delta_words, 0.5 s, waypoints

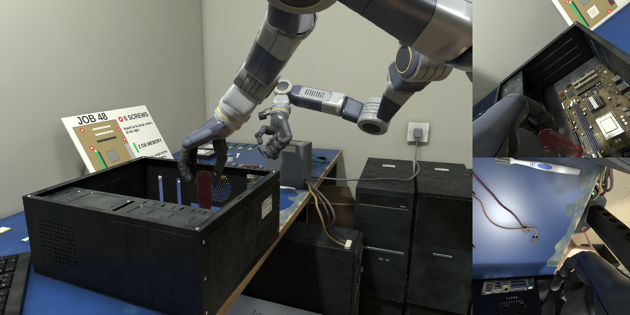R 72 239 1102, -65 24 -73, 49 85 -16, 8, tips 18 31 106, 18 63 108, 7 44 74, -10 40 66, -21 39 59. L -68 227 749, -2 100 -1, 94 1 -34, 22, tips 16 -30 124, 22 -65 125, 4 -68 125, -12 -59 120, -28 -65 109. Base. Camera 411, 0 24 97, 100 2 0

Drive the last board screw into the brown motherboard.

R down 1 close 1t500500500i501499500m500500500r500500500l500500500 L right 1 near 2 cw 38 close 16t503463483i498518494m501519491r500500500l500499500 B500500500
